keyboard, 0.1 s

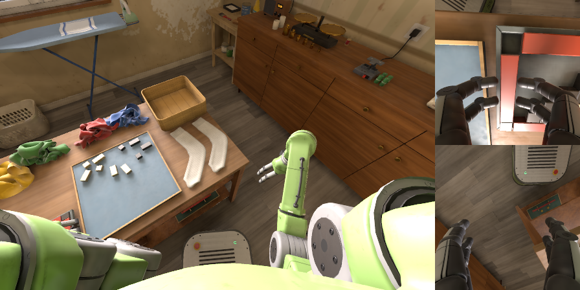R 260 671 278, 0 100 0, -100 0 -8, 126, tips 18 -74 147, 18 74 147, -18 74 147, -18 -74 147. L -568 715 46, -1 100 0, -83 0 -57, 28, tips 18 22 130, 18 -22 130, -18 -22 130, -18 22 131. Base. Camera 742, 0 84 55, 100 0 0

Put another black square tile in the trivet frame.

L> r1 z2 thumb 0 2 0 middle 0 -2 0
